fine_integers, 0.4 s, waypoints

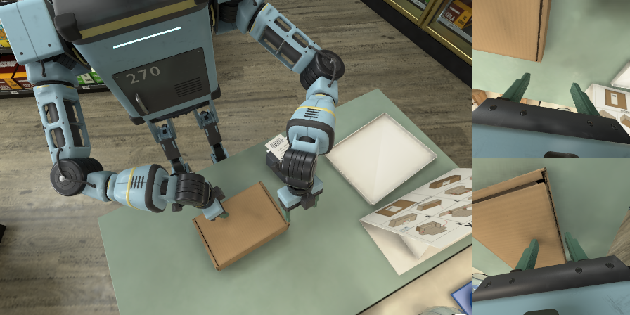R 448 25 881, 1 27 -96, -99 -12 -5, 52. L 564 239 937, 26 4 -97, -13 99 1, 80. Base. Camera 730 31 1703, -46 11 -88, 35 93 -7
44822,2488,88124,-21952,19238,2479,5190,56384,23910,93727,-1795,28719,317,8024,0,0,0

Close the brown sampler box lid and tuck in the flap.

44821,2481,86799,-22069,19620,2951,5190,56395,24052,93747,-1795,28756,334,8024,11,23,-2
